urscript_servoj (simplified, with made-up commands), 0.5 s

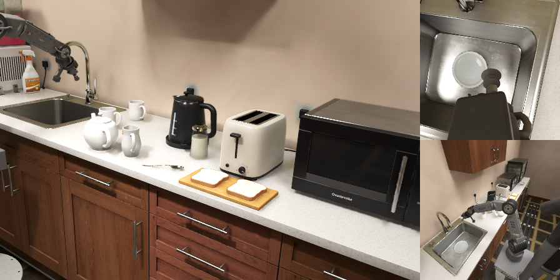R joints 37 22 44 100 0 24 -23, 640 40 1008, 62 26 -74, 38 -92 0, 40. Torso joints 388. Base. Camera -554 -1521 1363, 79 52 -32, 56 -83 5
servoj([0.6529, 0.3851, 0.7730, 1.7528, 0.0048, 0.4175, -0.4068])
rq_move(0)
set_torso([0.388])
set_base([0.000, 0.000, 0.0000])

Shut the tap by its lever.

halt
